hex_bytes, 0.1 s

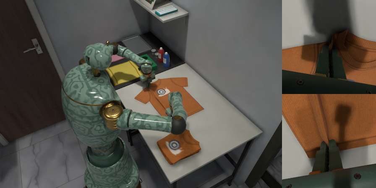R 131 1175 921, 0 100 1, 90 0 44, 4. L -38 1176 1262, 0 100 0, 90 0 44, 4. Base. Camera 1990, -6 70 71, 100 8 0

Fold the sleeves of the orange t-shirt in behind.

8048057E0800800800FBE8007FF7D9800800800FA8800800800
